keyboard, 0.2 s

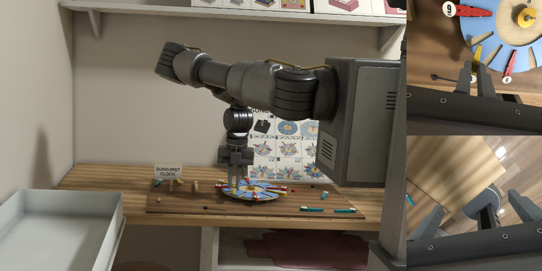R 731 230 1410, 0 100 0, 89 0 -45, 110. L 116 420 1407, 0 100 0, 100 0 -9, 12. Camera 488, 1 19 98, 100 -5 0

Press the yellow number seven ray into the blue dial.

L> d15 f4 w2 e14 x4
